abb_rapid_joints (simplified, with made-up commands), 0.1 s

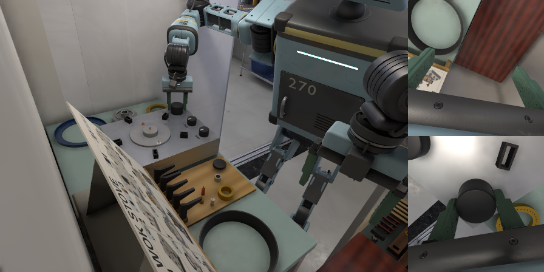R joints 83 99 -81 132 81 -74 166, 288 -443 911, 0 0 -100, 75 -66 0, 49. L joints 125 36 -92 91 102 -97 55, 520 192 1098, 0 0 -100, 0 100 0, 110. Torso joints 456. Base. Camera 912 192 1426, -64 -50 -59, -66 75 8
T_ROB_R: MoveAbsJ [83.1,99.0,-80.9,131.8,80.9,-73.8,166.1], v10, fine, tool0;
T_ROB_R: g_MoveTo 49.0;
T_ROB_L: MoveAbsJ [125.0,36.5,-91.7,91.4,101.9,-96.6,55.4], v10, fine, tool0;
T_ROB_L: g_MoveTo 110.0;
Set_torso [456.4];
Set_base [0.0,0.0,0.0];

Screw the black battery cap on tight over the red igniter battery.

T_ROB_R: MoveAbsJ [82.6,99.0,-80.5,131.8,81.0,-73.8,159.6], v20, fine, tool0;
T_ROB_R: g_MoveTo 59.0;
